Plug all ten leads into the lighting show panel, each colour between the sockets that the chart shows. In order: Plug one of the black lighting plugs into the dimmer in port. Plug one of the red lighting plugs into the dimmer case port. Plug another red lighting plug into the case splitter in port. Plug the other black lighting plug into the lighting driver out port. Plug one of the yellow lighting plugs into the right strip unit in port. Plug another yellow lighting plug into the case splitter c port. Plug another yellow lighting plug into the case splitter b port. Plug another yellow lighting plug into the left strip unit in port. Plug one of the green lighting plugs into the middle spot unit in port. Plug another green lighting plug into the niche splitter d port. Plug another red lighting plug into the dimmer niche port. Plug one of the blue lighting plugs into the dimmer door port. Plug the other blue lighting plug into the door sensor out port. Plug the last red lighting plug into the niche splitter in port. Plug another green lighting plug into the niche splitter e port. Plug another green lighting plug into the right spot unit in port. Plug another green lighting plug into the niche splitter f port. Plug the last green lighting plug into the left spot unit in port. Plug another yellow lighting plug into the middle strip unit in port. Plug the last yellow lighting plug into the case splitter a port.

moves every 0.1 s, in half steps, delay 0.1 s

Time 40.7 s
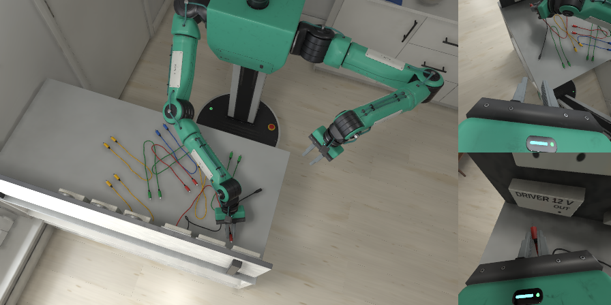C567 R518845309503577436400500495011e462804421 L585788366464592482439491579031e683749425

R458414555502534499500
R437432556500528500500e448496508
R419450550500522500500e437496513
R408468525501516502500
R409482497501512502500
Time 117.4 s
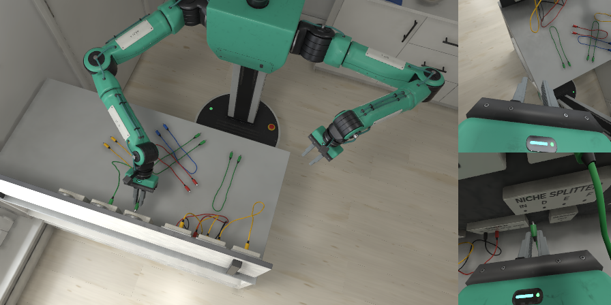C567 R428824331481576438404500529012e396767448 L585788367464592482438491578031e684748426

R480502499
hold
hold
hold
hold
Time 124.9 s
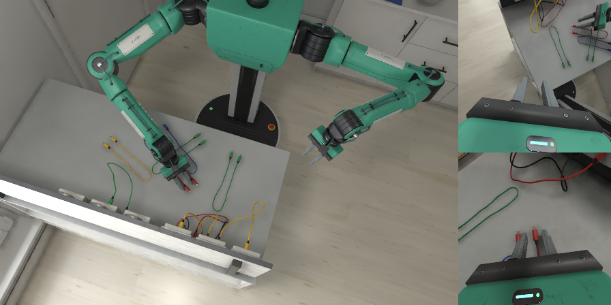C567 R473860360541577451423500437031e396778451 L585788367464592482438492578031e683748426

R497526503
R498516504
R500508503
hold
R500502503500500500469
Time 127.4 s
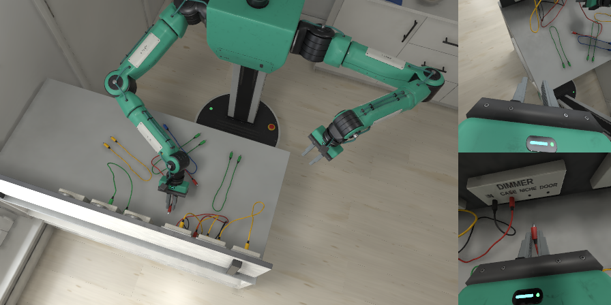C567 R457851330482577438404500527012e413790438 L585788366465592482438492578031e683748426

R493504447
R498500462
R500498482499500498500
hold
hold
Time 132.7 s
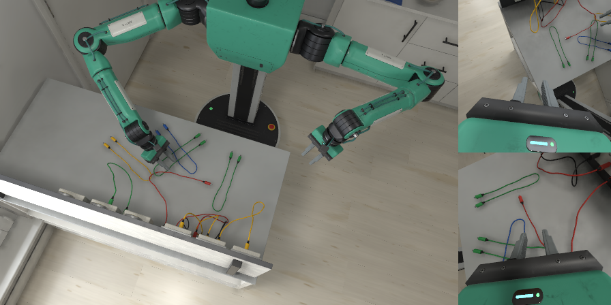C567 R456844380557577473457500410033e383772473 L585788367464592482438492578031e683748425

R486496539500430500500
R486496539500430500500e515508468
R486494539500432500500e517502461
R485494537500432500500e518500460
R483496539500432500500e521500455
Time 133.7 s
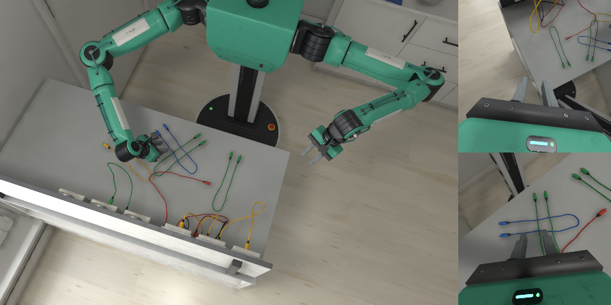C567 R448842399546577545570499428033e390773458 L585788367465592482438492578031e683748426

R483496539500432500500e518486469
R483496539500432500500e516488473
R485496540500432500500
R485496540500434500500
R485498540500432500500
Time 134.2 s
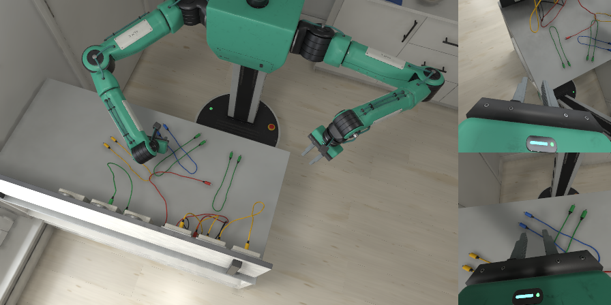C567 R444841411506577564600500491033e394769451 L585788367464592482438492578031e683748426

R485502537500434500500e510474481
R485508537500436500500e510458478
R488520532500446500500e511468479
R490536525500458500500
R493542517500474500500
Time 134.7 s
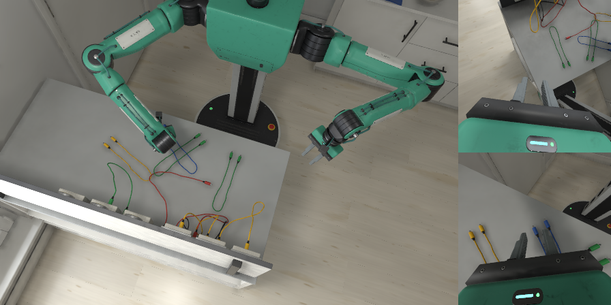C567 R440844419470576557589500546033e396763447 L585788367464592482438492578031e683748426

R497538508
R498524504
hold
hold
R497510508498500501497
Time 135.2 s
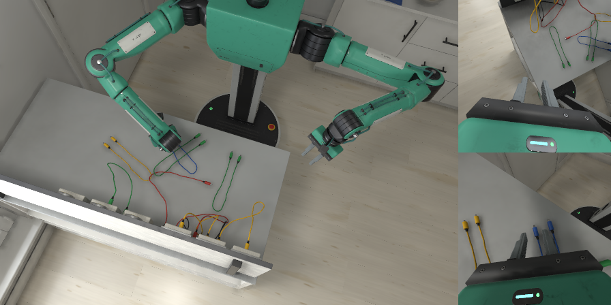C567 R440851421466576555585500553033e397766446 L585788367464592482438492578031e683748426

R492522515
R489532518
R489538518
R494540511
R498536507
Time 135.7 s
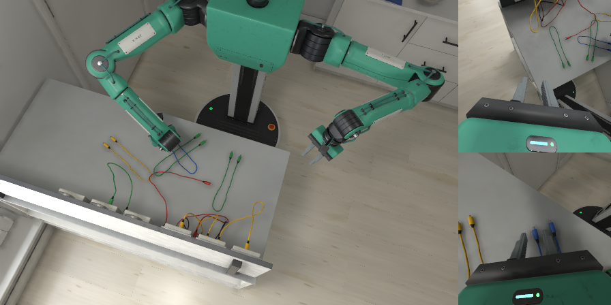C567 R438859424466576555585500553030e397771447 L585788367464592482438492578031e683748426

R500526503e508510493
R500518503e506502492
R500510503e505506496
Re502502499
R498504501499498498471
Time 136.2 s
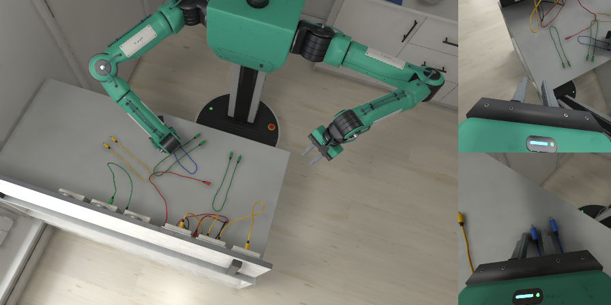C567 R438864424466576555585500553029e398772446 L585788367464592482438492578031e683748426

hold
hold
hold
hold
hold
hold
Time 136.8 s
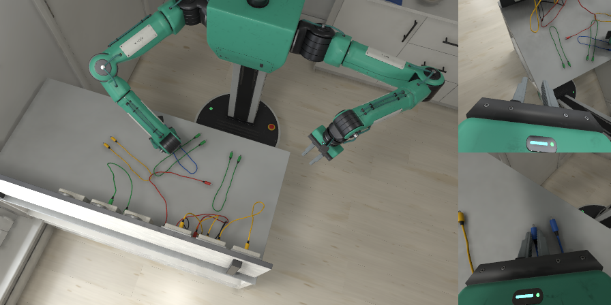C567 R438864424465576554585500553012e398772446 L585788367464592482438491578031e683748425

hold
R500482503500504500500
R499462498500508500500
R501450486500524500500
R504452475500544500500
R505460463500556500500
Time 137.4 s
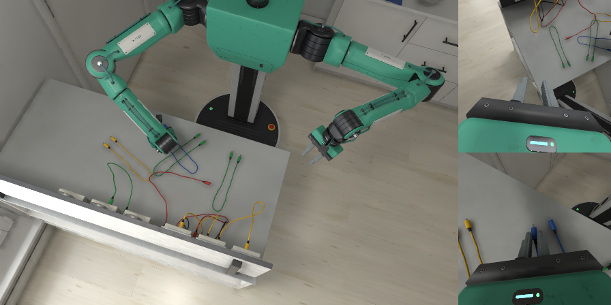C567 R438855421476577560593500537012e396768448 L585788367464592482438492578031e683748426

R504466459500562500500
R505470458500566500500e494498508
R505474461500566500500e494498508
R505474458500568500500e494500508
R507476459500566500500e491500514
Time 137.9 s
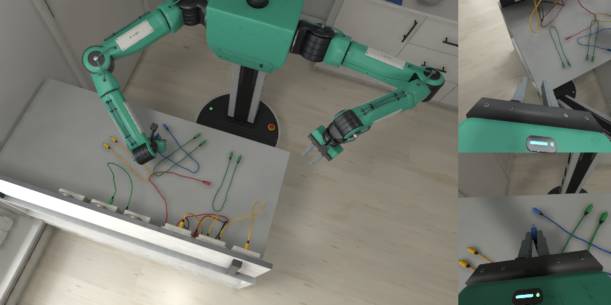C567 R440847409515576563597500477012e394768451 L585788367464592482438492578031e683748426

R507476459500566500500e487500519
R504476459500566500500e486502523
R505474458499566498500e484498525
R505476458497566500500e483496526
R505478458498566501500e483496529
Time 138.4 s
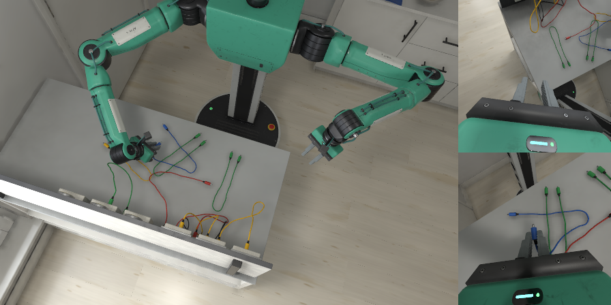C567 R442841397549576542565500424012e389767458 L585788367464592482438492578031e683748426

R507480457500566500500e484498527
R507484454499566498500e484498530
R506488452499566498500e485500529
R506490452500568500500e487500528
R507494451500568500500e489496523
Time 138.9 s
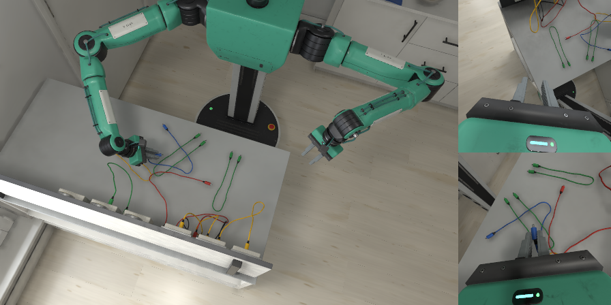C567 R443837384564576506508501400012e385766466 L585788367464592482438492578031e683748426

R508498448498566501500e492492515
R508502445498566501500e495494510
R508504445498566501500e498490501
R506504444498566501500e502478490
R506504447498564501500e509466474
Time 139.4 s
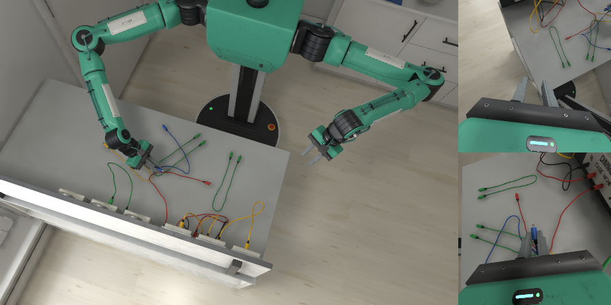C567 R445838368555577467449500414012e384763468 L585788367465592482438492578031e683748426

R508504448500564500500
R506504455500556500500e525436446 Le497496497
R505502463498544501500e530430444
R503500470498538501500e530456449
R506502471500540500500e519500467
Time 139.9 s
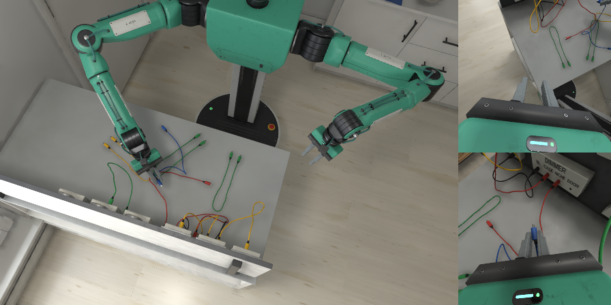C567 R447839356534576445415499447012e390748456 L585788367464592482438492578031e683748426

R505504466502544499500e510548481 Le497494497
R504504459500550500500e511572482 Le497496497
R500506449498556501500
R499508442498562501500
R498520435498564501500
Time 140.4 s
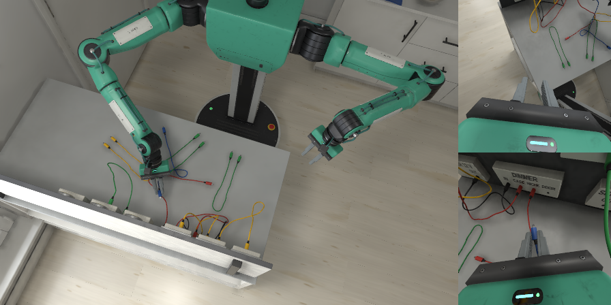C567 R448842344505577436400500493012e395763448 L585788367465592482438492578031e683747426

R493534432498560501500
R488540436500546500500e568542435
R487536442500530500500e560528447
R489526454497516500500
R492520467
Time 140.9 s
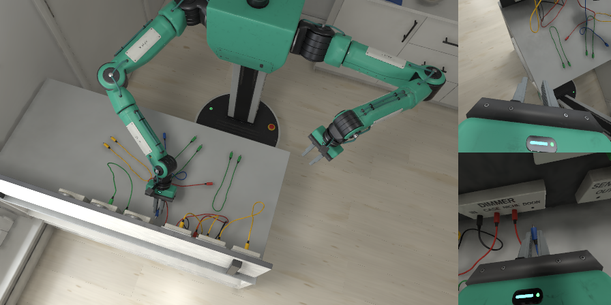C567 R446851327481576438404500529012e410773434 L585788366465592482438492578031e684747426

R494510481
hold
hold
R493490495
R487482485
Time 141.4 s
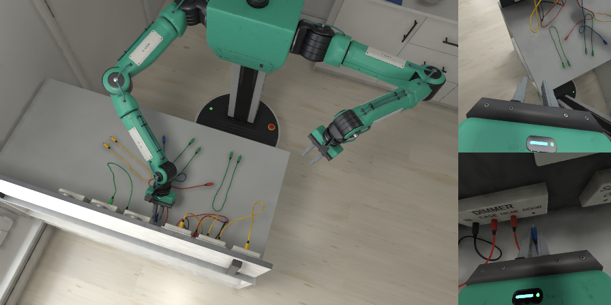C567 R445852324481576438404500529012e412774433 L585788367465592482438492578031e684747426

R488484481
R491494484
R492498485
R492498488
R495496488
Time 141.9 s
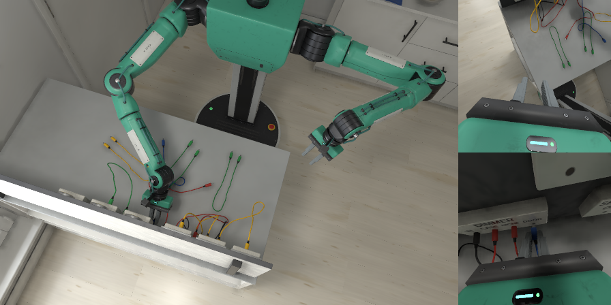C567 R442850319481576438404500529012e414774431 L585788367465592482438492578031e684747426

R497496487
R495496486
R495496486
R495498486
R495498488
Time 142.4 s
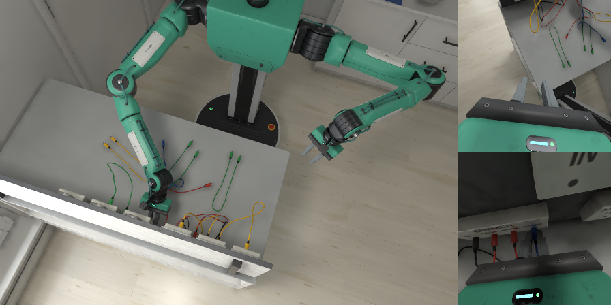C567 R442850317481577439404500530012e416774429 L585788367464592482438492578031e683747426

hold
hold
hold
R499496496498500501500e506494495
R501496502500500500515e502492496 Le500504494
R501498502
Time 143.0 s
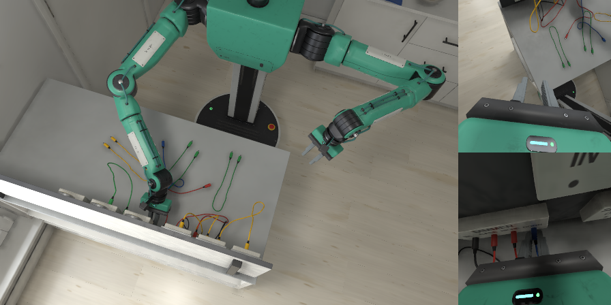C567 R442850317481577440404499530012e417773429 L585788367465592482438492578031e683747426

R500498503
hold
R499496508
R506494524
R511490543500500500503
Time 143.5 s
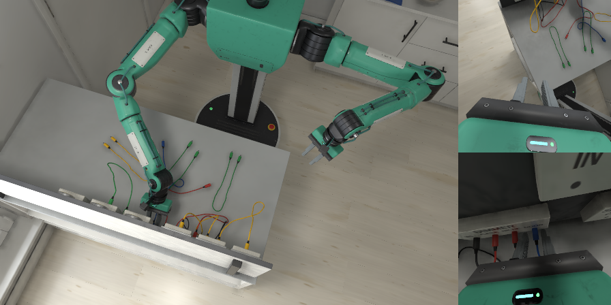C567 R442850317481577439404500529027e415773430 L585788367464592482438492578031e684748426

R516486563500498500500
R522484579500494500500e455486537
R523482592500484500500e446480548
R521480599500472500500e440478559
R515484593502454499500e438472566
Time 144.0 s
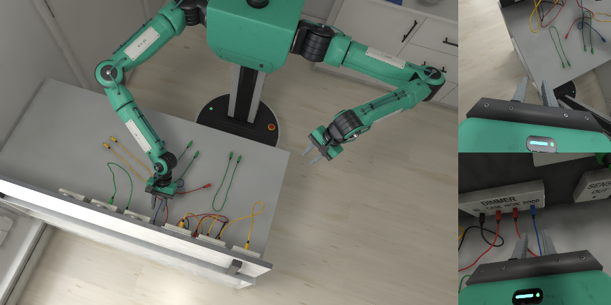C567 R447846337486577438402499521030e401769442 L585788367464592482438491578031e684747426

R508488581502440499503e442466567
R502492565502432499500e454456557
R500496551502432499500e471444536
R498496537499444498500e486438515
R497496527499458498500e499442498 Le499502496
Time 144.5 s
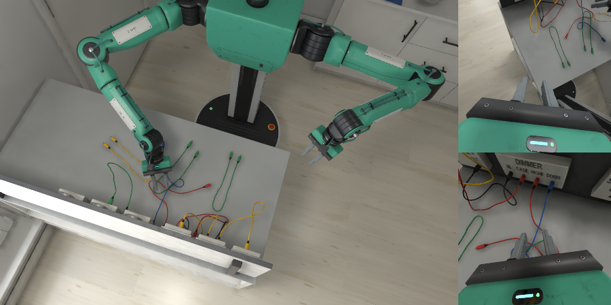C567 R449844355521577440406500466033e390756455 L585788367465592482438492578031e683748426

R497496524500464500500e505452493 Le499502496
R497494524500466500500e497482505 Le497500497
R498496525500464500500e483528526
R500496530500460500500e478568541
R499496533499456498500
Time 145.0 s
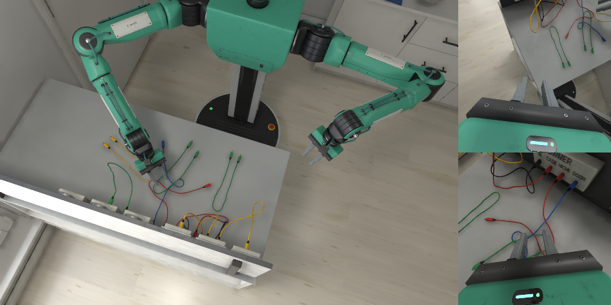C567 R449843361540577451423499437033e387757461 L585788367464592482438492578031e683747426

R498498540499448498500
R500496545500438500500
R502494551500434500500
R502494554499432498500e505522496
R501494558499432498500e506512489
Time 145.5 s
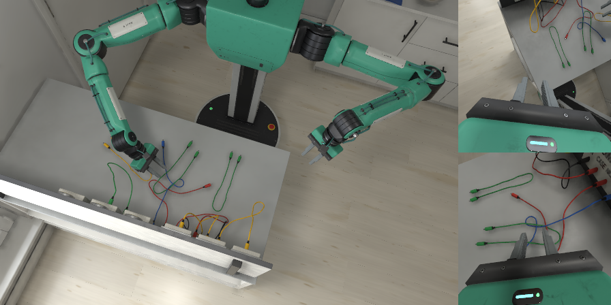C567 R448843373560577478466500406033e385768466 L585788367465592482438492578031e683747426

R502494560500432500500e510508481
R504496565500432500500e511504477
R506496567500430500500e513502475
R506496567500432500500e513500475
R503496567501432502500e515498471
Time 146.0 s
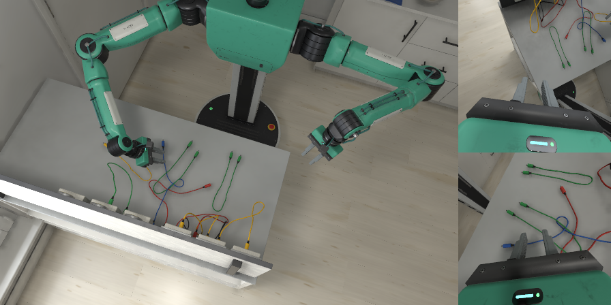C567 R449842389562577518529500404033e387769462 L585788367465592482438492578031e683748426

R500496561501432502500e516496470
R499496554500432500500e519496464
R496496544500432500500e522492459
R494496532500432500500e527486452
R490496522500432503500e532484448
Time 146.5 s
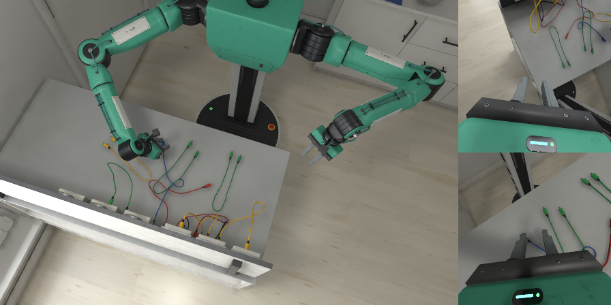C567 R449841403539576551580499440033e392766454 L585788367465592482438492578031e683748426

R489496515500432503500e534486448
R487500509500434500500e533492455
R485508508500436500500e532500458
R487524506500446500500e528508468
R490540504500460500500e526514472
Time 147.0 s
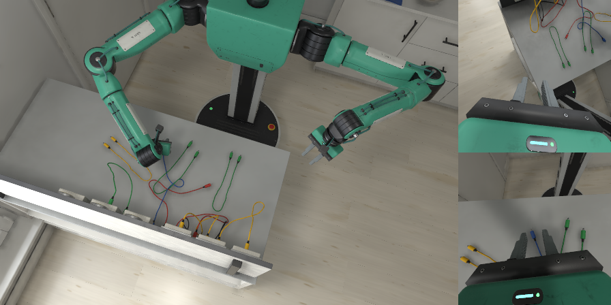C567 R446842406502577564600500498033e399765443 L585788367465592482438492578031e683748426

R493544504500476500500
R497538503
R498524504
hold
hold
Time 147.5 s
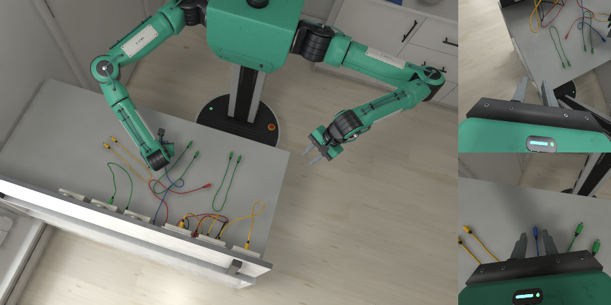C567 R445851406492576564599500512033e402769441 L585788367464592482438492578031e683748426

hold
R497508508498500501497
R496520517498502501500
R496532520
R495538518499502498500
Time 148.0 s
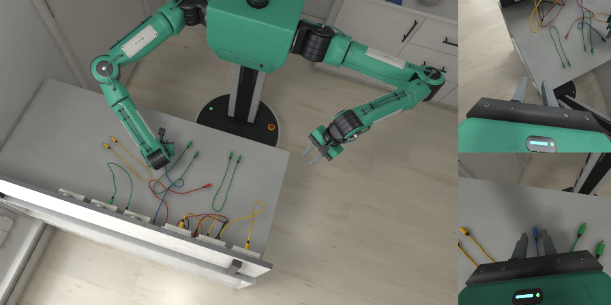C567 R444855409492577564599501511030e401771442 L585788367464592482438492578031e683748426

R496538514
R497536508
R498528504
R500518503e509506492
R500508503
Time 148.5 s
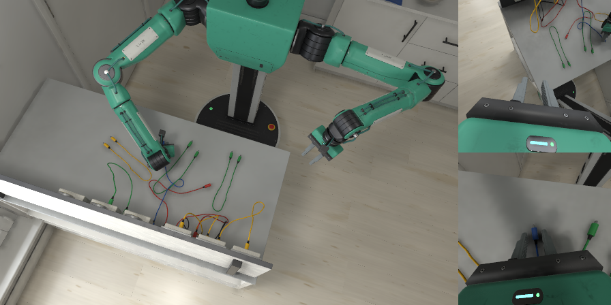C567 R444864410493577564599500511030e402775443 L585788367464592482438492578031e683748426

R498502501
hold
R498502501500500500470
hold
hold
